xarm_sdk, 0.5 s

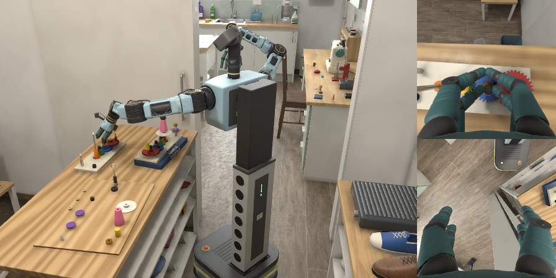R 392 -330 396, 0 0 -100, 0 100 0, 112, tips 19 -66 131, 19 66 131, -19 66 131, -19 -66 131. L 592 481 91, 42 32 -85, 60 -80 0, 0, tips 19 4 129, 19 -8 128, -19 -10 131, -19 17 131. Base. Camera -1185 1294 979, 67 -61 -43, -67 -74 -1
right.set_servo_cartesian([392.3, -330.0, 396.4, -179.9, -0.1, -180.0])
right.set_gripper_position(850)
right.move_thumb(18.6, -65.9, 131.1)
right.move_index(18.6, 65.7, 131.2)
right.move_middle(-18.6, 65.7, 131.2)
right.move_ring(-18.6, -65.7, 131.2)
left.set_servo_cartesian([591.5, 481.2, 91.2, -179.8, -31.9, 36.5])
left.set_gripper_position(0)
left.move_thumb(18.6, 4.3, 128.6)
left.move_index(18.6, -7.6, 128.4)
left.move_middle(-18.6, -10.5, 130.6)
left.move_ring(-18.6, 17.5, 130.5)
base.move(0.0, 0.0, 0.0)

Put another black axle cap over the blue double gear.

right.set_servo_cartesian([392.0, -330.2, 396.5, -179.9, -0.1, -180.0])
left.set_servo_cartesian([591.8, 481.5, 79.4, -179.9, -31.9, 36.5])
left.set_gripper_position(3)
left.move_thumb(18.6, 1.6, 128.0)
left.move_index(18.6, -2.9, 126.3)
left.move_middle(-18.6, 0.3, 126.0)
left.move_ring(-18.6, 6.3, 126.9)
